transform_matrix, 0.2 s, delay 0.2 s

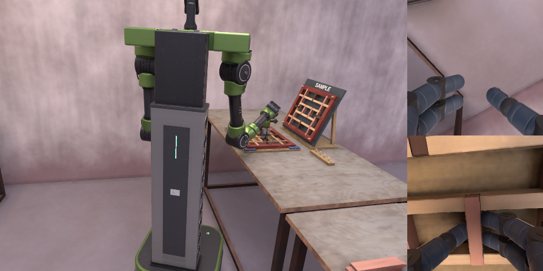R 481 -412 20, 6 2 -100, -91 -41 -6, 9, tips 0 -13 144, 12 13 146, -12 13 146. L 440 285 75, 14 3 -99, 28 96 7, 23, tips 0 21 145, 12 -20 147, -12 -19 146. Base. Camera -1377 -323 677, 93 15 -34, 18 -98 5
right matrix: 0.407 -0.911 0.058 0.481 -0.913 -0.407 0.020 -0.412 0.005 -0.061 -0.998 0.020; gripper: 0.009; thumb: 0.000 -0.013 0.144; index: 0.012 0.013 0.146; middle: -0.012 0.013 0.146
left matrix: -0.949 0.281 0.143 0.440 0.287 0.958 0.027 0.285 -0.129 0.066 -0.989 0.075; gripper: 0.023; thumb: 0.000 0.021 0.145; index: 0.012 -0.020 0.147; middle: -0.012 -0.019 0.146
base: 0.000 0.000 0.000

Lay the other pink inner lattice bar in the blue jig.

right matrix: 0.408 -0.911 0.059 0.480 -0.913 -0.407 0.019 -0.411 0.007 -0.062 -0.998 0.017; gripper: 0.000; thumb: 0.000 -0.010 0.143; index: 0.012 0.010 0.145; middle: -0.012 0.009 0.145
left thumb: 0.000 0.021 0.146; index: 0.012 -0.019 0.147
